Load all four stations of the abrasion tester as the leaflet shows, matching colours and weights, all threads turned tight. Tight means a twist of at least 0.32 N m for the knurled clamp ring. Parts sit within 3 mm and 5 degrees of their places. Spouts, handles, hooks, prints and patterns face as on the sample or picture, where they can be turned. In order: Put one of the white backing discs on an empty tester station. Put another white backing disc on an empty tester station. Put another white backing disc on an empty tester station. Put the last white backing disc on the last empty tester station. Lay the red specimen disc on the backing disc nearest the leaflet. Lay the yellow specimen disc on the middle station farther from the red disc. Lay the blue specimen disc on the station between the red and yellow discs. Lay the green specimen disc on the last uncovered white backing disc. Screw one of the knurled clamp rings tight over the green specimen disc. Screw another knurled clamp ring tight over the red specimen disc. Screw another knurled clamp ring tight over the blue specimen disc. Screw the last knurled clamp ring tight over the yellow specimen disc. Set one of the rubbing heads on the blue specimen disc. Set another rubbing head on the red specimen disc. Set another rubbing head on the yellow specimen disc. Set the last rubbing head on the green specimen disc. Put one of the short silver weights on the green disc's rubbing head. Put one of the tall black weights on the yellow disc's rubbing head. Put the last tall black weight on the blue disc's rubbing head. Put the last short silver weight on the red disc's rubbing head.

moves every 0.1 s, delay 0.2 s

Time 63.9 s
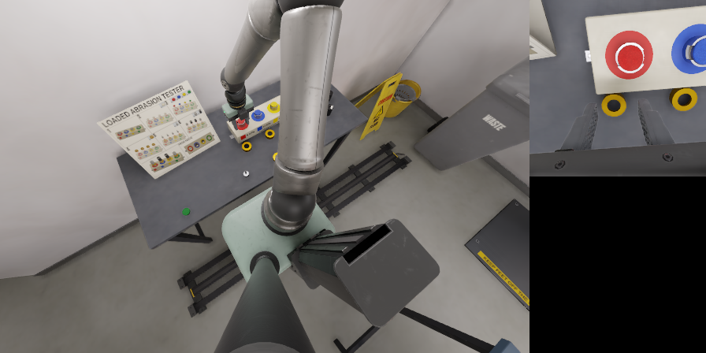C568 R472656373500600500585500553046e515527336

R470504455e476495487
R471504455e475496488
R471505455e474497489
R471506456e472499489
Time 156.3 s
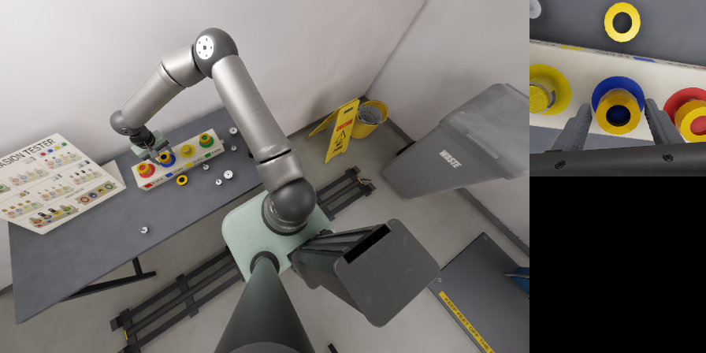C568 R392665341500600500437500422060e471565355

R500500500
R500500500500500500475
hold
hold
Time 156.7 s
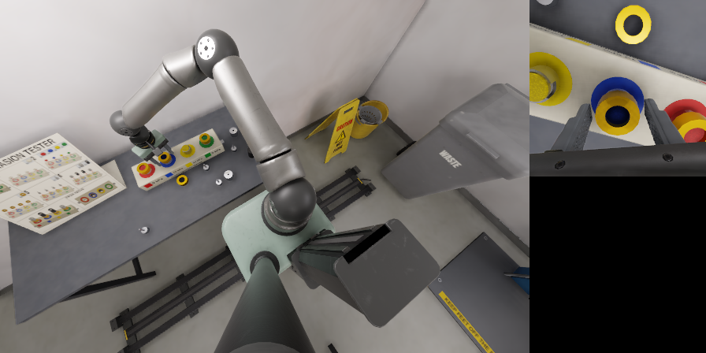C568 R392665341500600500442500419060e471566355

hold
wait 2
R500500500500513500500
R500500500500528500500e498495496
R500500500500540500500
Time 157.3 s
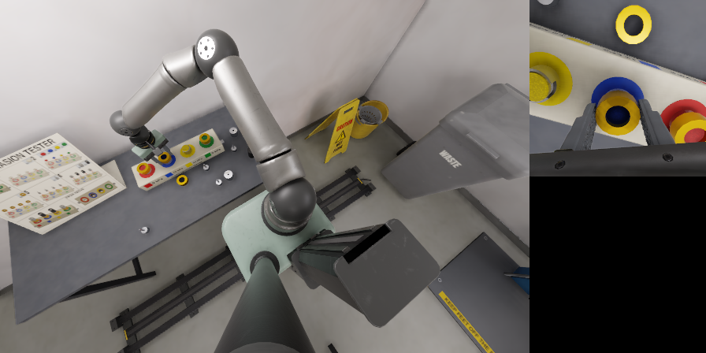C568 R392665341500600500440500420047e471565355

R500500500500549500500
R500500500500553500500
R500500500500554500500e494488489
R500500500500554500500
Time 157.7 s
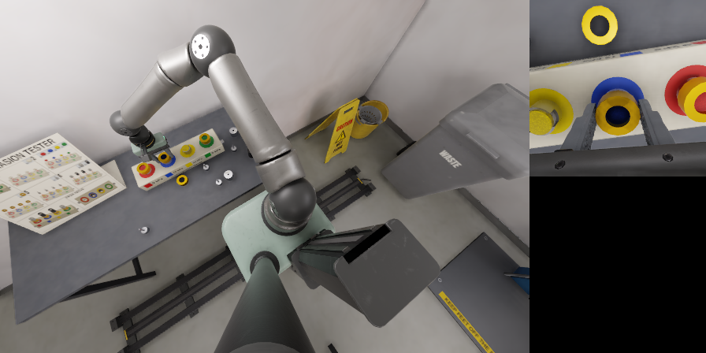C568 R392665341500600500404500473047e468560350

R500500500500554500500
R500500500500554500500
R500500500500554500500
R501500500500554500500e493490485
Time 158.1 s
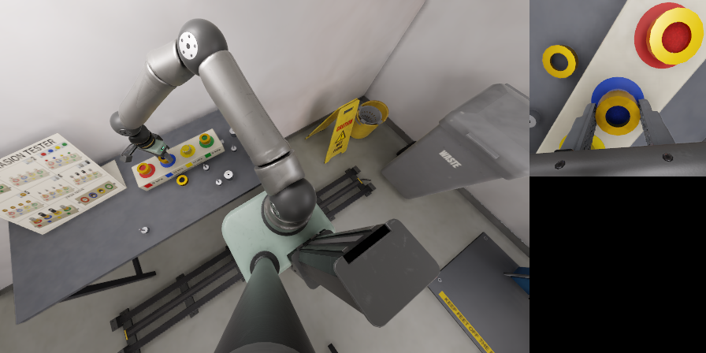C568 R391666341500600500410500544047e466556346

R501500500500554500500
R501500500500554500500
R501500500500554500500
R501500500500554499500
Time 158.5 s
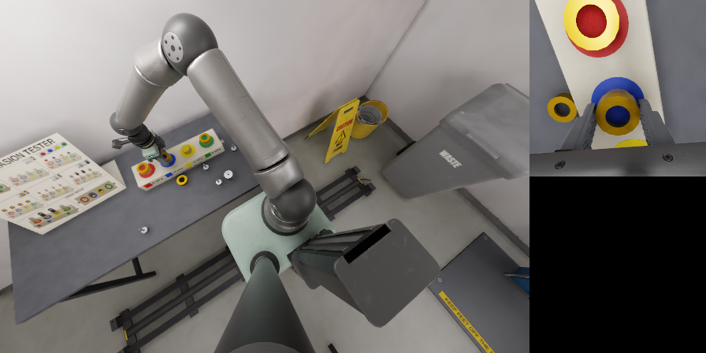C568 R391665341500600500472500596047e463551339

R501500499500554499500e492493485
R501500499500554500500
R501499499500554500500
R501499499500554500500
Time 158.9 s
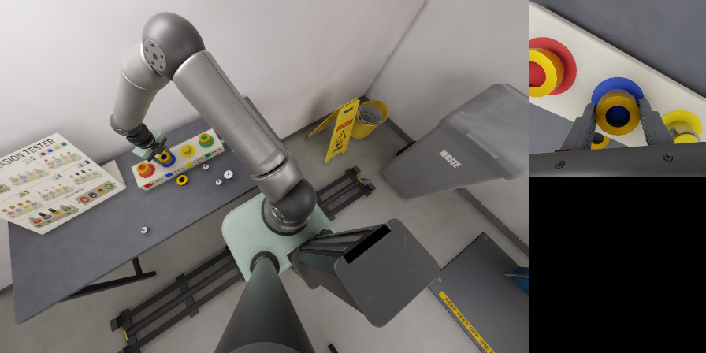C568 R391666341500600500560500580047e458546330

R501499499500554500500
R500499499500554500500
R500499499500554500500
R500499499500554500500
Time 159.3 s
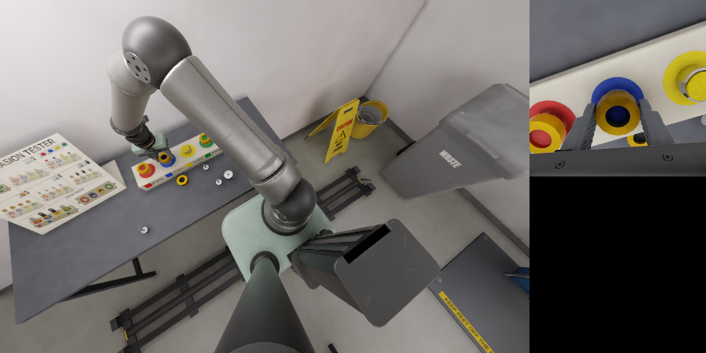C568 R392666341500600500600500509047e454544321

R500499499500554500500e494498485
R500499499500553500500
R500499499500553500500
R500499499500554500500
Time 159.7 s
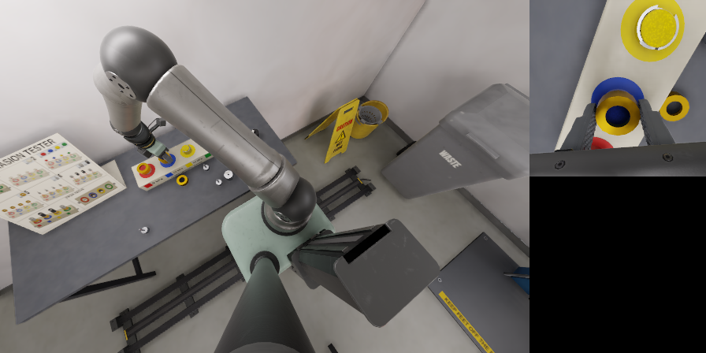C568 R392666341500600500574500433047e450543314

R499499499500552500500
R499499499500544500500
R499499499500532500513
R499499500500517500500
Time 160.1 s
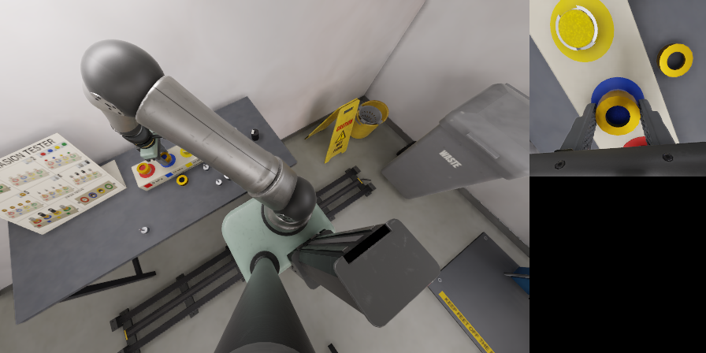C568 R392666341500600500504500400047e446544306

R500499500500506500500
hold
hold
hold
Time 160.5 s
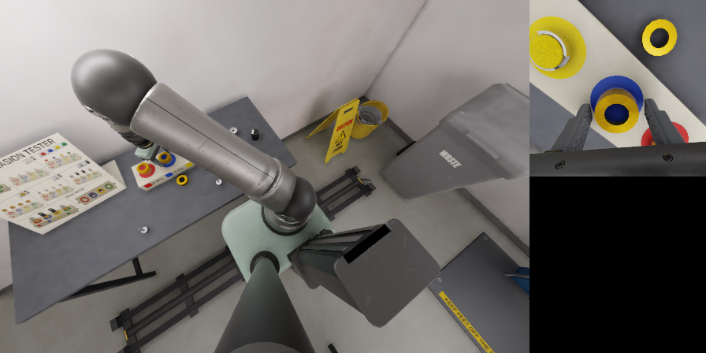C568 R392665341500600500481500402060e446544305

R500501500500487500500
R500500500500472500500
R500500500500460500500
R500500500500451500500e509498519
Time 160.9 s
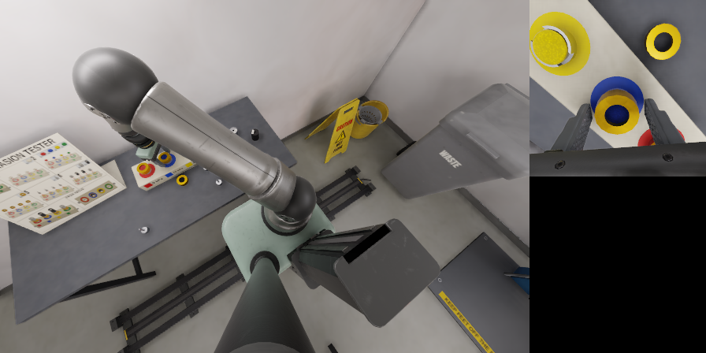C568 R392665341500600500501500400060e447544306

R500500500500447500500
R500500501500446500500
R500500500500446500500
R500500500500447500500
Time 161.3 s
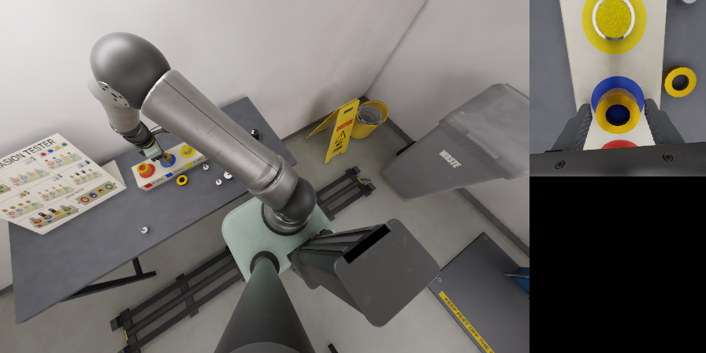C568 R391666341500600500572500431060e450543314

R501500500500446500500
R500500499500446500500
R500500500500446500500e510505521
R500500500500446500500
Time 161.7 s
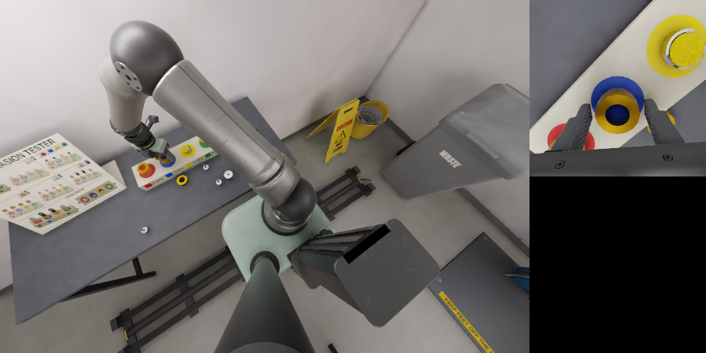C568 R392666341500600500600500506060e454544322

R500500501500447500500
R500500500500447499500
R500500500500446499500
R500501500500446500500
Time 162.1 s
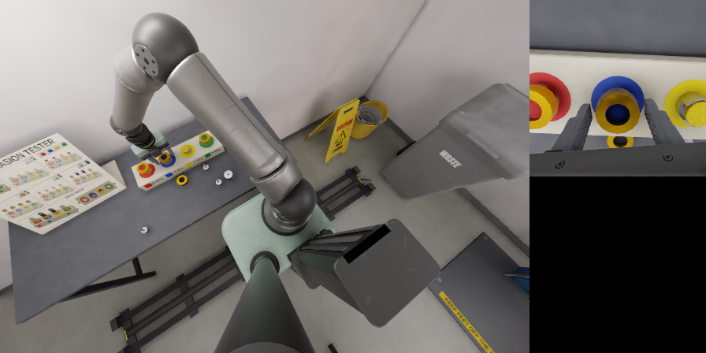C568 R392665341500600500563500577060e458546330

R500501500499446500500e510510520
R500500500500446500500
R500500500500447500500
R500500499500447500500
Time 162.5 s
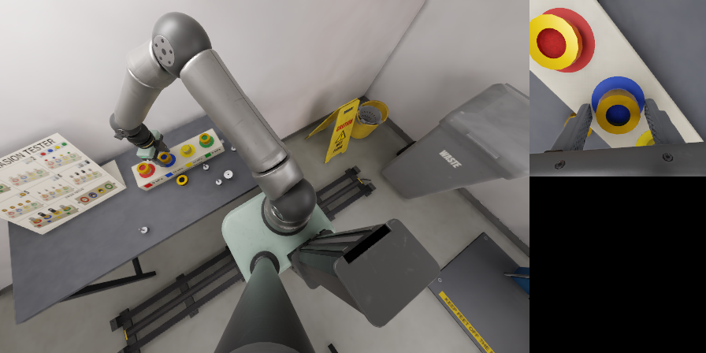C568 R392665341500600500495500600060e461549336

R500500500500446500500e509512518
R500500500500446500500
R500501500500446500500
R500500500500446500500
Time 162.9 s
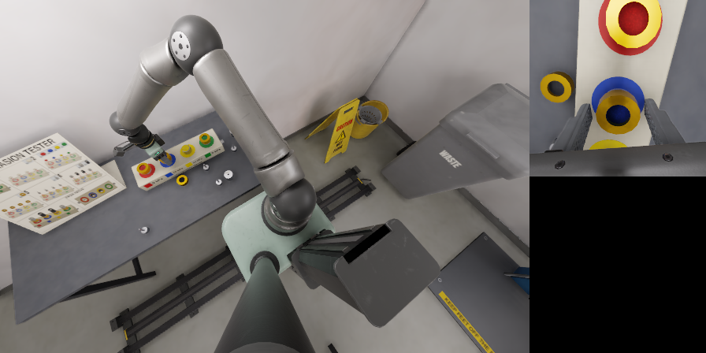C568 R392665341500600500417500556060e466555345

R500500500500446500500
R500500500500446500500e507515515
R500500500500446500500
R501500500500448500500
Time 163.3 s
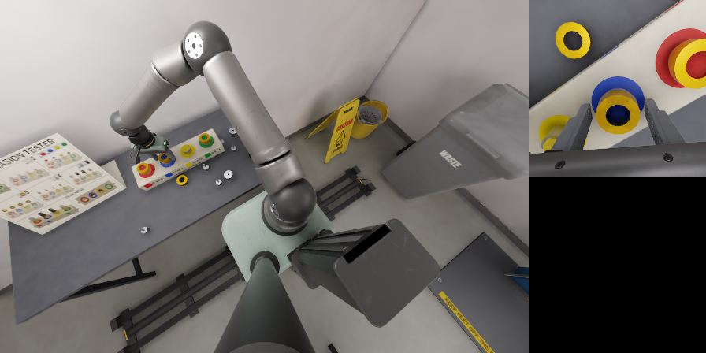C568 R391665341500600500403500476060e469561351

R500501500500457500500
R500500500500468500500
R500500500500482500500
hold
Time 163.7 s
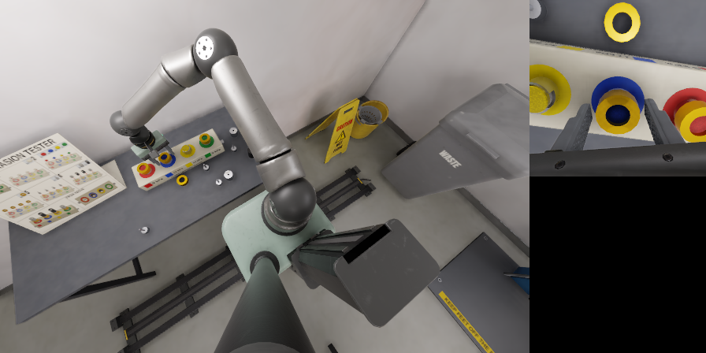C568 R392666341500600500434500425060e470565354

hold
R500500500500501500475
hold
hold
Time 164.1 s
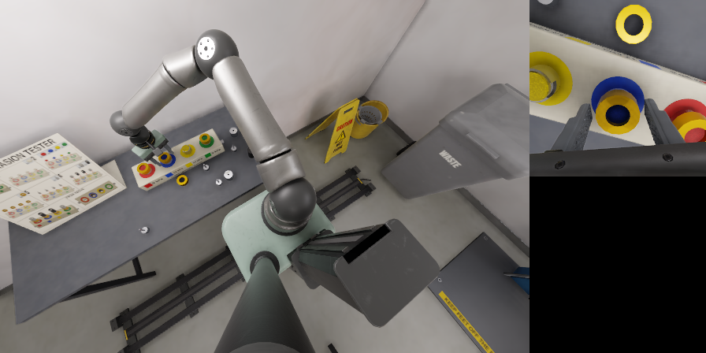C568 R392666341500600500441500419058e471566355

hold
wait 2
R500500500500512500500e500500500
R500500500500527500500
R500500500500540500500
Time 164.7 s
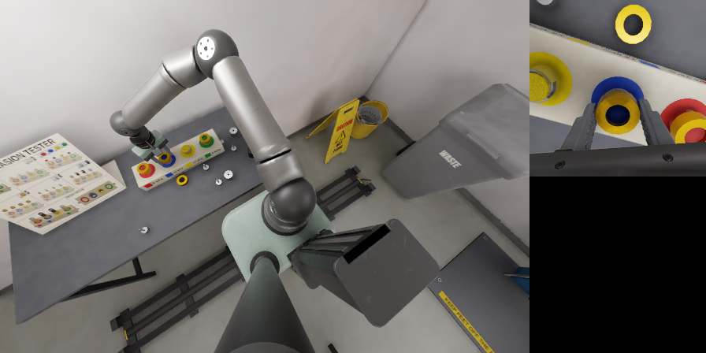C568 R392666341500600500436500424047e471566355

R500500500500549500500
R500500500500553500500e495487489
R500500500500554500500
R500500500500554500500
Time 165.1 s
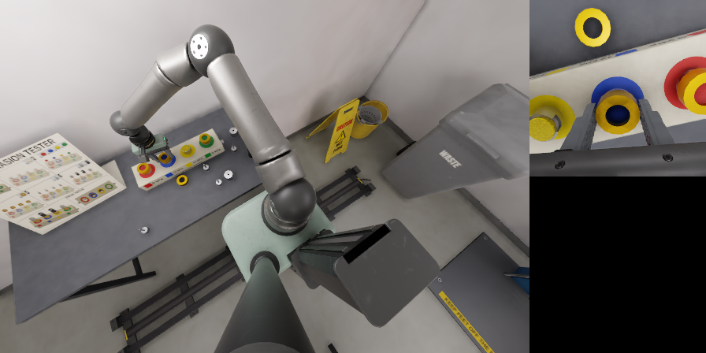C568 R392666341500600500404500473047e469562352

R500500500500554500500
R500500500501554500500e494488486
R500500500501554500500
R500500500500554500500
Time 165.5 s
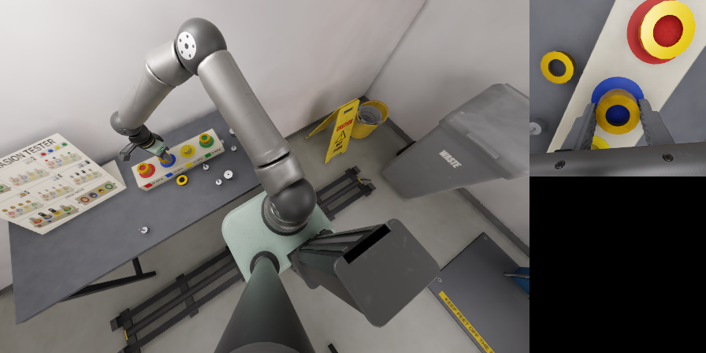C568 R391666341500600500415500553047e466556346

R500500500500554500500
R500500500500554500500
R500500500500554500500
R500499500500554499500e492492484
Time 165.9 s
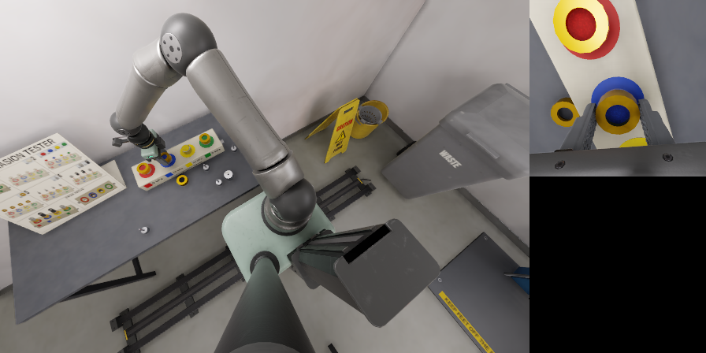C568 R391666341500600500492500600047e462550338

R500499500500554499500
R500499500500554500500
R500499499500554500500
R500499499500554500500
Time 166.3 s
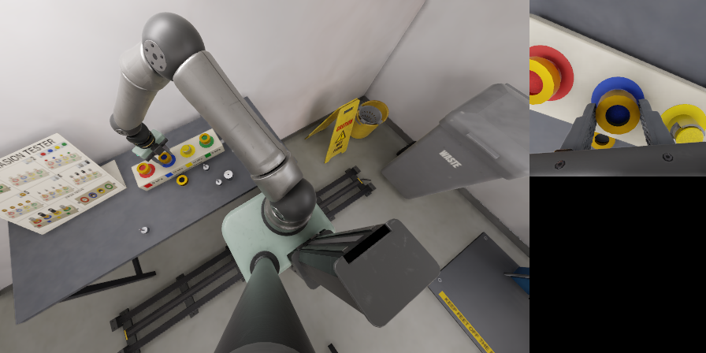C568 R392666341500600500568500573047e458546330

R500499499500554500500
R500499499500554500500e492496484
R500499499500553499500
R500499499500553499500
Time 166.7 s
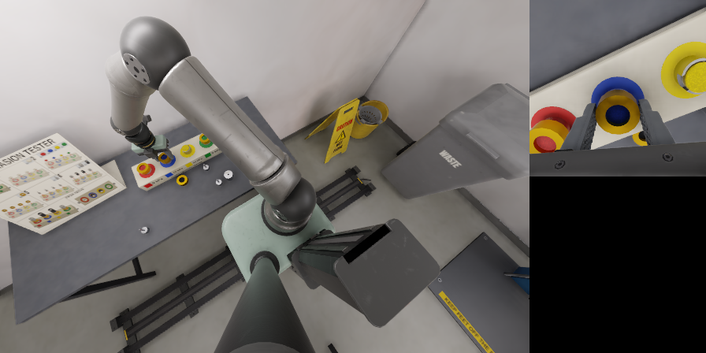C568 R392666341500600500600500509047e455544324

R500499499500554499500
R500499499500554499500
R500499499500554499500
R500499499500554500500e493500484
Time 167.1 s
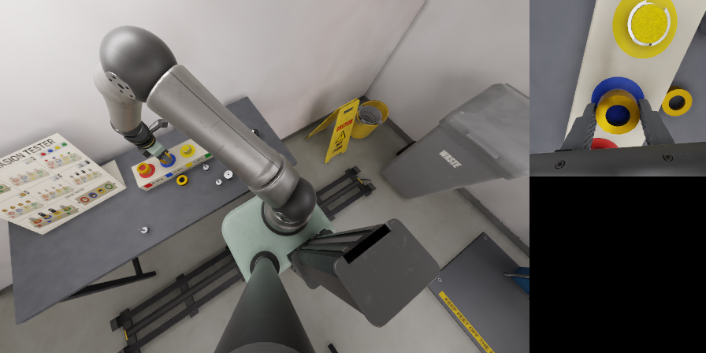C568 R392666341500600500567500426047e450543314

R500499499500552500500
R500499499500543500500
R500499499500532500513
R500499500500518500500
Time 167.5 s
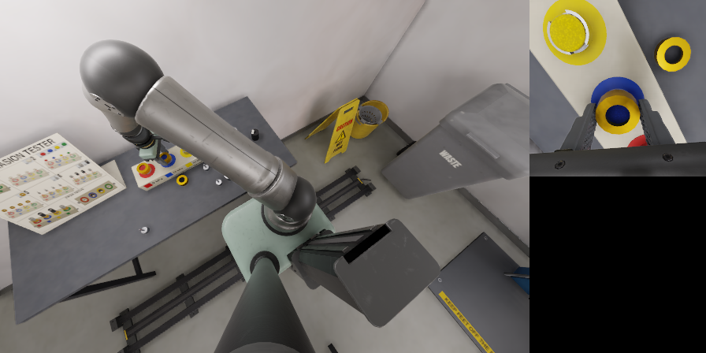C568 R392666341500600500497500400047e447543307

R500499500
hold
hold
hold
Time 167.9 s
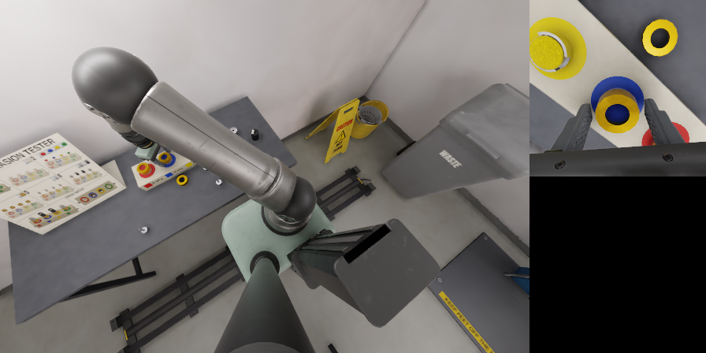C568 R392665341500600500481500402060e446543305

R500500500500488500500
R500500500500474500500
R500500501500462500500
R500500500500454500500
R501500500500450500500
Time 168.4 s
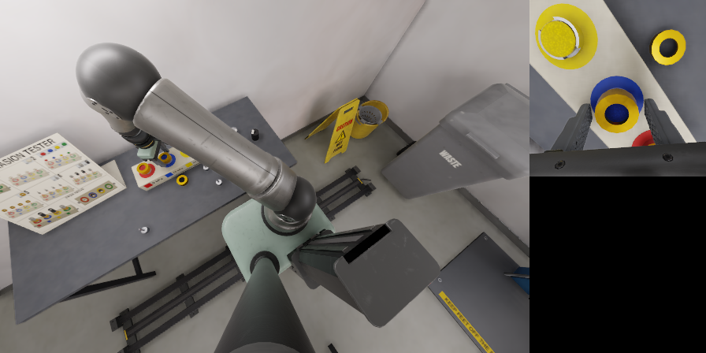C568 R392665341500600500508500400060e447543307

R501500500500449500500e509500520
R500500500500449500500
R500501500500449500500
R500501500500449500500
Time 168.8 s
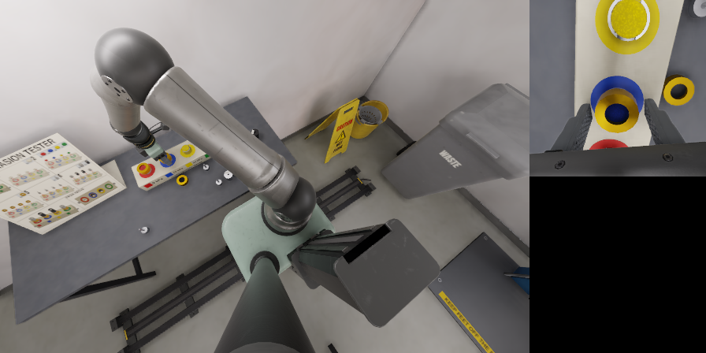C568 R392665341500600500581500441060e452543316

R500500500500449499500
R500499500500449500500
R500500500500449500500e510505520
R500500501500449500500
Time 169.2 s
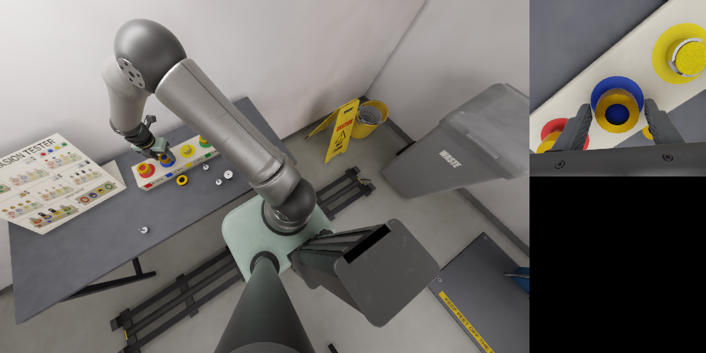C568 R392666341500600500600500506060e454544321

R500500500500449500500
R500500500500449500500
R500500500500449500500
R500501500500449500500
